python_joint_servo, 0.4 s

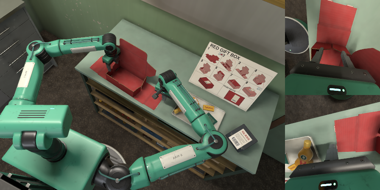R joints 102 50 -101 104 95 -91 62, 573 -276 45, -1 -8 -100, 15 98 -8, 0. L joints 93 26 -84 88 92 -97 -38, 631 92 80, 2 0 -100, 98 -18 2, 61. Torso joints 458. Base. Camera 32 -320 1060, 44 15 -88, 41 -91 5
right.servo_j([1.787, 0.868, -1.766, 1.818, 1.660, -1.583, 1.088])
right.gripper.move(0.000)
left.servo_j([1.622, 0.457, -1.464, 1.536, 1.597, -1.692, -0.666])
left.gripper.move(0.061)
torso.move(0.458)
base.move(0.000, 0.000, 0.000)

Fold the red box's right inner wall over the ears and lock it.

right.servo_j([1.753, 0.838, -1.806, 1.810, 1.630, -1.532, 1.110])
left.servo_j([1.607, 0.454, -1.474, 1.525, 1.594, -1.686, -0.670])
left.gripper.move(0.062)
torso.move(0.457)
base.move(0.000, 0.000, -0.001)
